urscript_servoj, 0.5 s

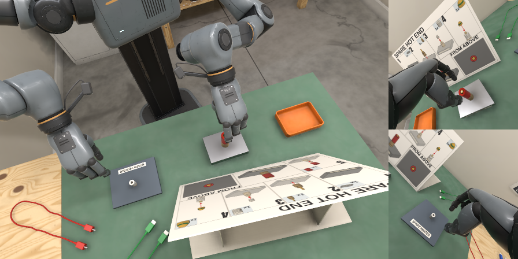R joints 8 119 -11 123 -97 42 -131, 482 -302 148, 5 -1 -100, 100 -8 5, 20, tips 17 21 124, 26 71 125, 6 44 75, -13 40 66. L joints 43 31 -43 118 24 -95 54, 562 24 126, 5 -1 -100, -99 16 -5, 25, tips 17 -17 123, 26 -75 125, 6 -44 75, -13 -40 67. Torso joints 622. Base. Camera 782 -134 653, -45 14 -88, 50 86 -11
servoj([0.1364, 2.0855, -0.1858, 2.1521, -1.6860, 0.7313, -2.2828]) # right
rq_move(202) # right
set_thumb([0.017, 0.021, 0.124]) # right
set_index([0.026, 0.071, 0.125]) # right
set_middle([0.006, 0.044, 0.075]) # right
set_ring([-0.013, 0.040, 0.066]) # right
servoj([0.7512, 0.5356, -0.7528, 2.0580, 0.4208, -1.6515, 0.9482]) # left
rq_move(188) # left
set_thumb([0.017, -0.017, 0.123]) # left
set_index([0.026, -0.075, 0.125]) # left
set_middle([0.006, -0.044, 0.075]) # left
set_ring([-0.013, -0.040, 0.067]) # left
set_torso([0.622])
set_base([0.000, 0.000, 0.0000])

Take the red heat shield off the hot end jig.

servoj([0.1388, 2.0868, -0.1857, 2.1548, -1.6868, 0.7335, -2.2800]) # right
rq_move(203) # right
set_ring([-0.013, 0.040, 0.067]) # right
servoj([0.7336, 0.5398, -0.7612, 2.0586, 0.4069, -1.6329, 0.9498]) # left
set_middle([0.006, -0.043, 0.075]) # left
